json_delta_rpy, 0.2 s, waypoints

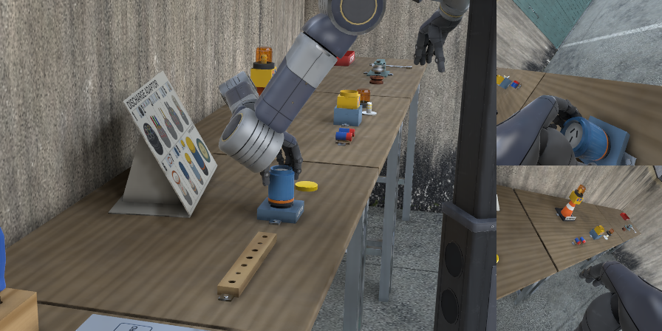R 494 -162 1191, 0 0 -100, 100 0 0, 96, tips 15 -12 123, 21 106 124, 4 106 125, -13 107 122, -28 104 102. L 416 229 954, 0 0 -100, -42 91 0, 67, tips 15 -6 124, 21 -88 125, 4 -88 125, -12 -88 121, -28 -90 109. Base. Camera -1305 765 1494, 93 -25 -27, -25 -97 1

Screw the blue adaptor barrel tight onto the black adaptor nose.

{"right": {"position": {"x": 0.3, "y": -0.1, "z": -0.1}, "rotation": {"roll": 0.0, "pitch": -0.1, "yaw": 0.0}}, "left": {"position": {"x": -0.3, "y": -1.4, "z": 0.2}, "rotation": {"roll": 0.0, "pitch": 0.0, "yaw": 22.4}, "grip": 0.69, "thumb": {"thumb_x": -0.4, "thumb_y": 0.7, "thumb_z": 0.0}, "index": {"index_x": -0.1, "index_y": -0.1, "index_z": 0.0}, "middle": {"middle_x": 0.5, "middle_y": 0.4, "middle_z": 0.0}, "ring": {"ring_x": 0.0, "ring_y": 0.1, "ring_z": 0.0}, "little": {"little_x": 0.0, "little_y": -0.5, "little_z": 0.4}}, "base": {"forward": 0.0, "left": -0.2, "turn_left": 0.0}}
